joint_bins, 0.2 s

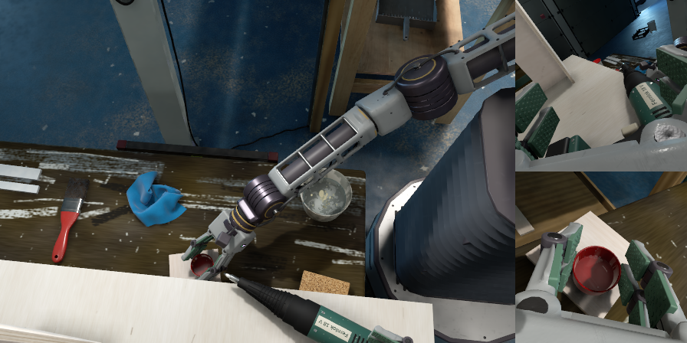R joints 61 -15 -70 25 -118 20 -10, 788 223 54, 61 57 -56, 68 -73 0, 52. L joints -27 28 44 135 93 -48 130, 481 413 350, 90 -43 -7, -43 -88 -19, 112. Torso joints 261. Camera 602 428 1075, 7 -40 -91, -99 -10 -3

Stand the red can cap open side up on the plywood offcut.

128 122 132 116 139 125 111 114 128 128 128 128 128 128 128 255 128
